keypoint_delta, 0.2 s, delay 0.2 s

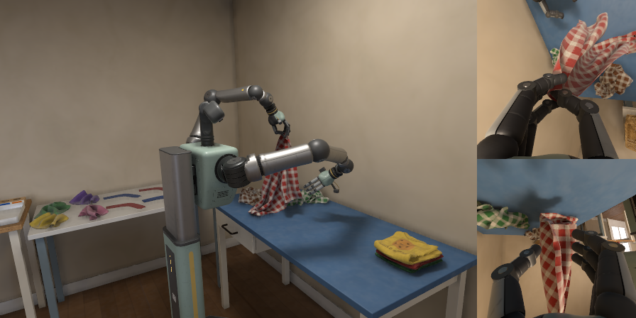R 375 528 1652, -65 61 45, -58 -1 -82, 50, tips 0 -35 145, 23 33 147, 0 33 147, -23 33 147. L 250 237 1759, 45 85 27, -89 46 4, 0, tips 0 -1 141, 23 7 142, 0 -13 149, -23 6 141. Base. Camera 1559, -1 21 98, 100 5 0

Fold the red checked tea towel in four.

R477521540483493494490494479t500500500i500501500m500501500r500501500 L500500501496502500504498499t500487491i500500500m500522491r500501500 B500500500
